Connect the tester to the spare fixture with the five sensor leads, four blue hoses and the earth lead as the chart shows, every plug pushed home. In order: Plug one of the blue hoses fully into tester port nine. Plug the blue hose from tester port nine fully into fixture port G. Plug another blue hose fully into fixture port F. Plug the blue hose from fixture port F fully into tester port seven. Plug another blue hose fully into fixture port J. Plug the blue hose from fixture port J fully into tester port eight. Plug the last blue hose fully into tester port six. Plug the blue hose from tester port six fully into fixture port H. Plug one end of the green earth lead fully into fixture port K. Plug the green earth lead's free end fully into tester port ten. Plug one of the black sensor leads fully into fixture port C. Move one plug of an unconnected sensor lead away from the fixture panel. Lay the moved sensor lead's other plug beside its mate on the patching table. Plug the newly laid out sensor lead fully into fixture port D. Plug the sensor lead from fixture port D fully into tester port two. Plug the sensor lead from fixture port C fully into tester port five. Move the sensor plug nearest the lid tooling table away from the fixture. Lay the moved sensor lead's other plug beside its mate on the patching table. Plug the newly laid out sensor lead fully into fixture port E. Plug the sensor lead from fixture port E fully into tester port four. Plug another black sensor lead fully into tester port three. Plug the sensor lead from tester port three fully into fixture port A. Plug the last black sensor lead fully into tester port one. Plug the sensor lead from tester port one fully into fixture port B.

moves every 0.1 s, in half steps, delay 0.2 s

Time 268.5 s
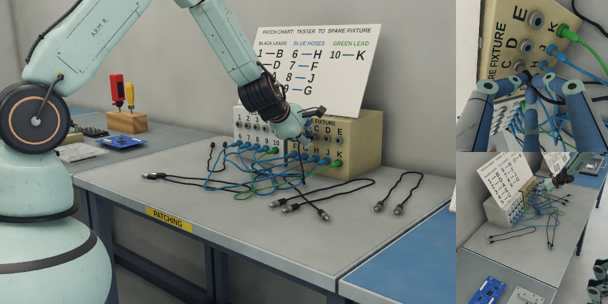C515 R547577556549559564448579467007t500484647i509503643m491503644e468470493

Rt500511496m518493487
Rt500512495
Rt500513494
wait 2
R504502506
R509500510
R514500514
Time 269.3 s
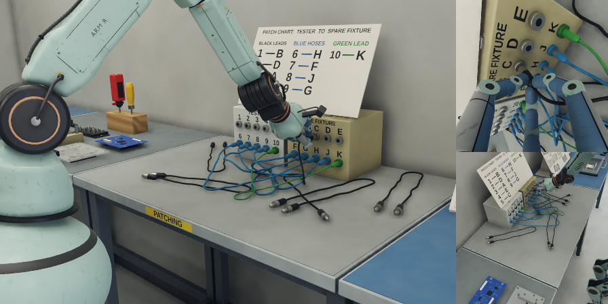C515 R547577556550559564448579467006t500486647i508504643m492504644e468470493

R515502517
R517502517t500497500
R517502517t500495501m518489487
Rt500494501
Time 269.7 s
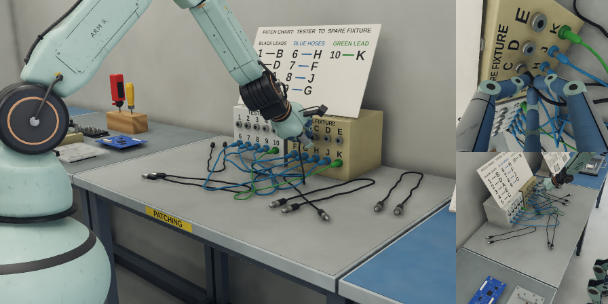C515 R548577556549560563448579467006t500488646i508507643m491506643e468471494

hold
Rt500499501
Rt500503500
Rt500496499i502501501m498501501
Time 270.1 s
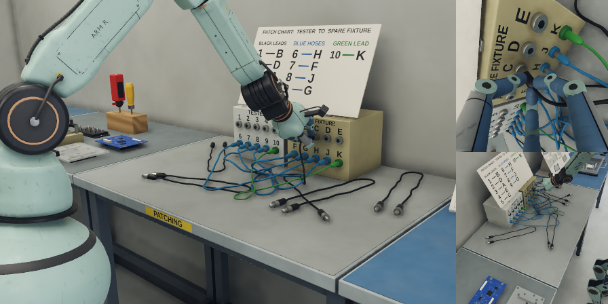C515 R548578557549560563447578467009t500482647i508505642m491505643e469472494

R508498507i514507505m487507505
R501502503t500495499i515507505m486508505
R496506499t500498500i514506504m487507504
R492502493i503502501m497502501
R490494487i498499499m502499499
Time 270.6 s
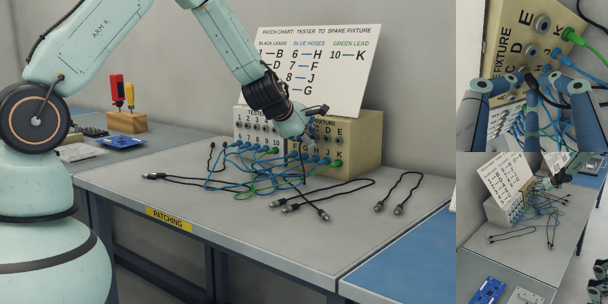C515 R549577558549559563448579467025t500479646i518510646m482510646e469472494

R487488484i496498499m504497499
R477476470499502502500t500501500i497498499
R468464451498510506500
R465462430494532515500
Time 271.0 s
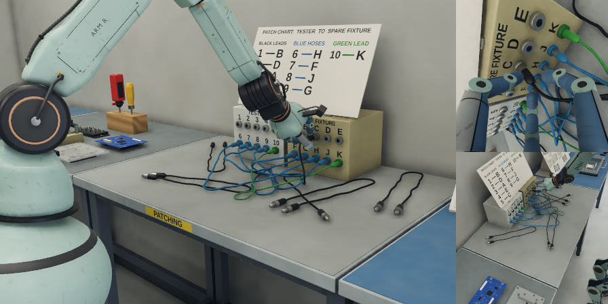C515 R546576555549559564448579467030t500478647i520512647m480512647e467470493

R468470417488556525500
R472484418488566536500
R479496427493566540500
R485506434495568541500
